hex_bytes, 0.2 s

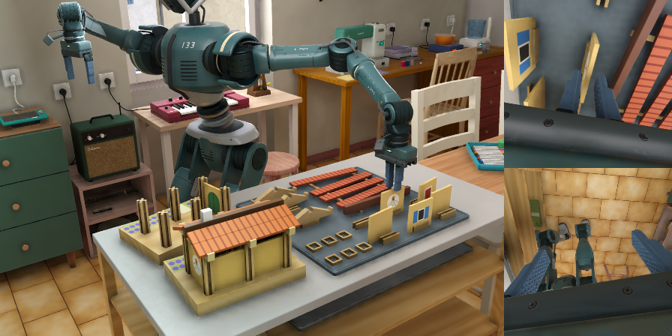R -580 362 1726, 0 100 0, -76 0 65, 110. L 373 614 1345, 1 100 0, -54 0 84, 19. Base. Camera 718, -1 38 93, 100 4 0

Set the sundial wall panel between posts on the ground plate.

8008008008008008000007F880690B800800800D3C800800800
